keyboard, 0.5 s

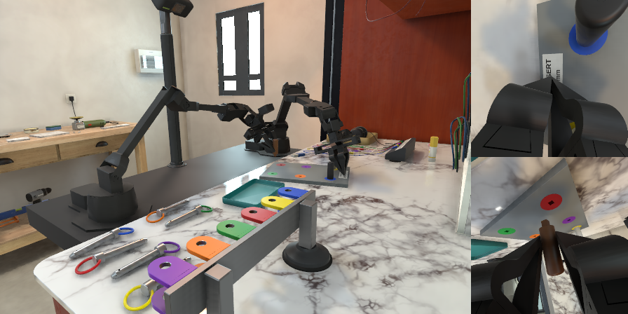R 141 235 1076, 57 65 -50, 69 -6 72, 19. L 349 288 928, 21 92 -33, -72 37 59, 0. Camera 312, -1 24 97, 100 3 0

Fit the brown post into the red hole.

R> d13 f20 w13 k2 q3 l2 x10
